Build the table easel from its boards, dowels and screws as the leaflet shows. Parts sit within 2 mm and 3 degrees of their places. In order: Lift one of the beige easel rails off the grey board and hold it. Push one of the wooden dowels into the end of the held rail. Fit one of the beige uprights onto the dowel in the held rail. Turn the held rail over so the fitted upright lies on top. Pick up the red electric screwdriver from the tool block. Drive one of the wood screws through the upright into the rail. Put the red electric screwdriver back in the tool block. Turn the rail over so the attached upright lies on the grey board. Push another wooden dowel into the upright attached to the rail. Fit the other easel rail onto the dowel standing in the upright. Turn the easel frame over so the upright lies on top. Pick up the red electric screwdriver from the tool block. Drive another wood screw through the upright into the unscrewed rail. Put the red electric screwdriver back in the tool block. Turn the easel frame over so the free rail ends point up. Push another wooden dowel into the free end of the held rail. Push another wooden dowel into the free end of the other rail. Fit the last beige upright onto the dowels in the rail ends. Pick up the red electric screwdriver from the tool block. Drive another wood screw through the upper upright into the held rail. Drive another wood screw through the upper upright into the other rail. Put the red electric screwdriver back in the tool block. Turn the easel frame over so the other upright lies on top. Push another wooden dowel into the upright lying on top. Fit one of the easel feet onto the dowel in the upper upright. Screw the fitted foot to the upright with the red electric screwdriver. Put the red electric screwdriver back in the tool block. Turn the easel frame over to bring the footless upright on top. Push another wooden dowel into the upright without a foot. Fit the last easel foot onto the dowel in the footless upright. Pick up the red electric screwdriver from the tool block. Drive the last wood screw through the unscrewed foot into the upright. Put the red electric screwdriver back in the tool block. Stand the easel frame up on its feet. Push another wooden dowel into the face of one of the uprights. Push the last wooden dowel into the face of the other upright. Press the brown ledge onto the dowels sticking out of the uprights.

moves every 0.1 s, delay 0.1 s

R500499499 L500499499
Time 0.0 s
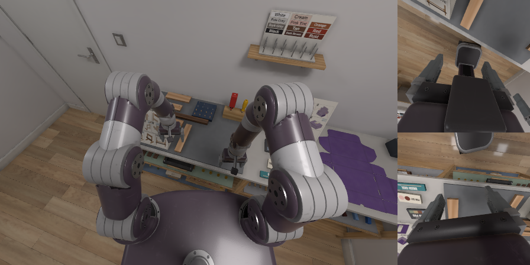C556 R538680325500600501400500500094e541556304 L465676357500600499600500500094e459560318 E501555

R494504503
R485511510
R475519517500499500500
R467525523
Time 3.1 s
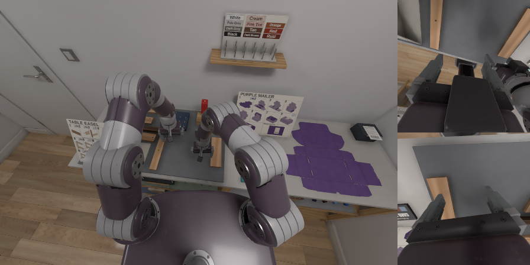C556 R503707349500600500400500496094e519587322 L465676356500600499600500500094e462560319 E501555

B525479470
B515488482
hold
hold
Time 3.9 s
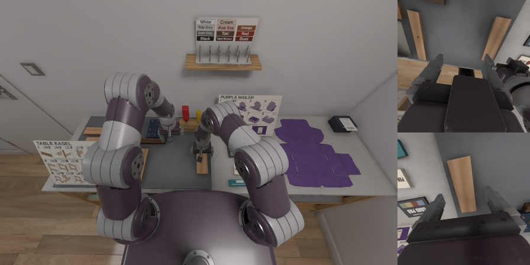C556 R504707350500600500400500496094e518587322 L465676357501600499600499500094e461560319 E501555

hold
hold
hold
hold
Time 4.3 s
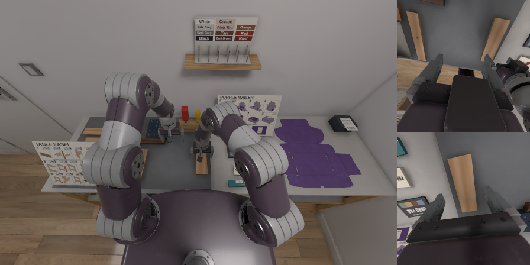C556 R503707349500600500400500496094e517587321 L465676356500600499600500500094e460560317 E501555

R501501500 L501501499
R501507500e500509501 L501507500e500509501
R501514499e500515500 L501514500e500516500
R500516498e500518500 L500516499e500518500
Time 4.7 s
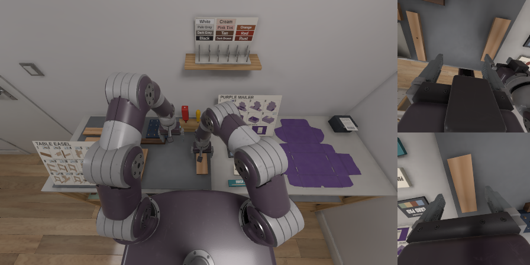C556 R503707350500600500400500496094e517589322 L465676357500600499600500500094e460561318 E501555

R500512499e500514500 L500512498e500514500
R500505499 L500505498
hold
hold
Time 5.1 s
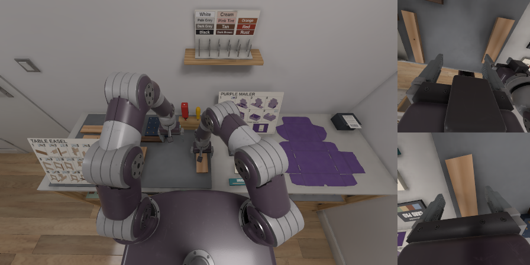C556 R503707349500600500400500496094e517587321 L465676356500600499600500500094e460560318 E501555

hold
R501500498
R502501496
hold
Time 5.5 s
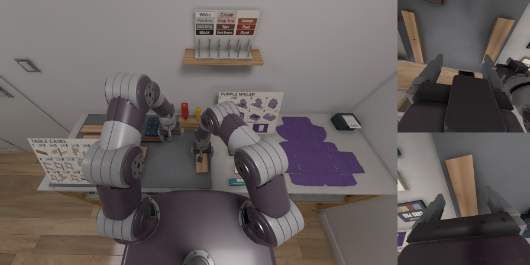C556 R504708349500600500400500496094e517587321 L465676356500600499600500500094e460560318 E501555

hold
R501499499
hold
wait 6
R500507505
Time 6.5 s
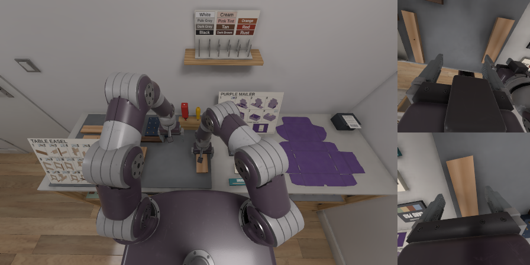C556 R504708349500600500400500496094e517587321 L465676356500600499600500500094e460560318 E501555

R500516511
R499523517
R499527520500500500500
R500528515
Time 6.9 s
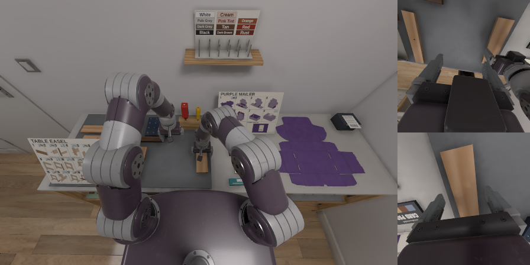C556 R503717356500600500400500496094e517599326 L465676357500600499600500500094e460560318 E501555

R500526507
R500520502
R500514500
R500507499
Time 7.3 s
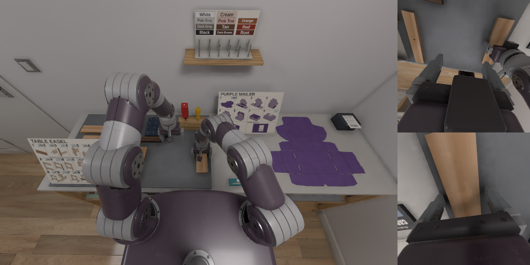C556 R503727358500600500400500496094e517608327 L465676356500600499600500500094e460560318 E501555

R500503499
hold
hold
R501499499500500500460
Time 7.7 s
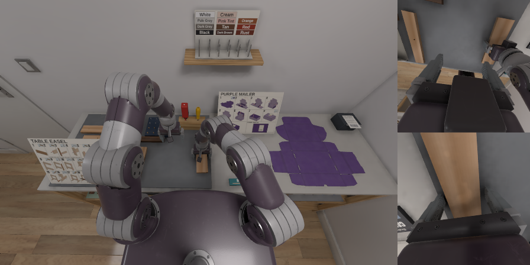C556 R503728358500600500400500496094e517609327 L465676356500600499600500500094e460560318 E501555

R501499499500500500460
R500499499500500500460
R500499499500500500490
R500499499500500500490
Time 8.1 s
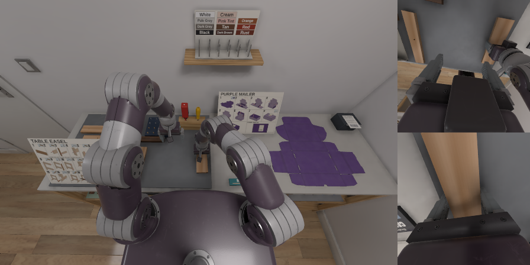C556 R503728358500600500400500496070e517609327 L465676356500600499600500500094e460560318 E501555

R500499499500500500490
hold
hold
hold
hold
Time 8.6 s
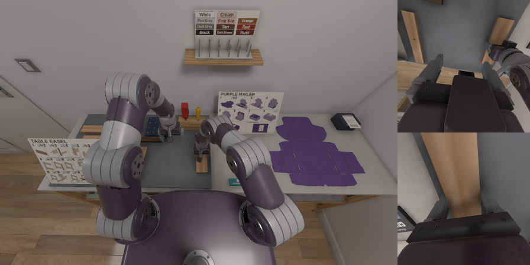C556 R503728358500600500400500496070e517609327 L465676356500600499600500500094e460560318 E501555

R501489499 L496507509502503500492
R502479500500499500500 L490516520503507499479
R507474505502494501500 L484524529504510499500
R514473510505488502500 L481529536506512499486
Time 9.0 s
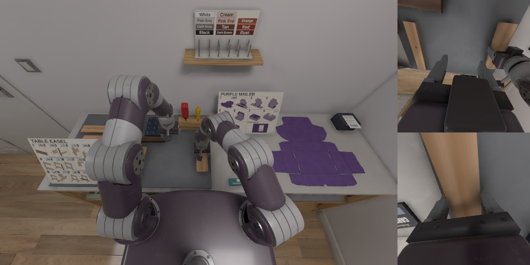C556 R504721359499600502400499492070e518602327 L461683364502600503600499491073e457567323 E501555

R523481517509482502500 L481531539507513499500
R530490522513477501500 L481530538507513498487
R535493525515475499500 L480531538508513498500
R536492528516476497500 L480530538508513499487
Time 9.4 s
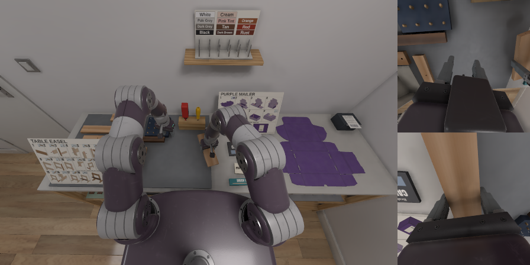C556 R516715369495598518408502461070e528596328 L452697381506599511596497472046e450583332 E501555

R537491529517477495500e526496508 L480530538507513499500
R540488529518479493500e526495510 L481529537507512499492
R543486530518480490500 L484525531507510499500
R545484530518481487500 L488518523506508499500
